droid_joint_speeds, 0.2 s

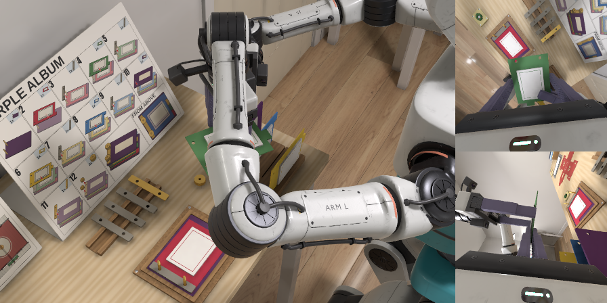R joints 81 2 -92 54 -4 70 -7, 410 213 1026, -55 84 0, 0 0 -100, 5. L joints 123 56 -98 107 113 -102 -65, 406 265 1034, 1 -1 -100, 89 -45 1, 99. Torso joints 291. Base. Camera -36 867 1915, 37 -51 -77, -80 -59 0

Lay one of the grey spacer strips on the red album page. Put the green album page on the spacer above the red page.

[0.00, 0.00, 0.00, 0.00, 0.00, 0.00, 0.00, 0.81, 0.00, 0.00, 0.00, 0.00, 0.00, 0.00, 0.00, 0.29, 0.000, 0.000, 0.000, 0.00]
